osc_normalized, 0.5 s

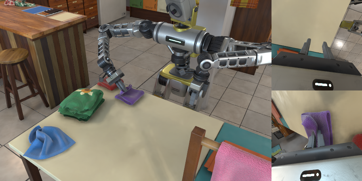R 330 -190 878, -4 70 -71, 4 -71 -70, 7. L 334 238 1000, 1 -9 -100, -100 -6 0, 40. Base. Camera 1223 538 1659, -67 -48 -56, -59 81 1

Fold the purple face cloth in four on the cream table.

[-0.002, 0.016, 0.012, 0.002, -0.003, 0.007, 0.53, 0.000, 0.000, 0.000, 0.000, 0.000, 0.000, 0.27, 0.000, 0.000, 0.000]
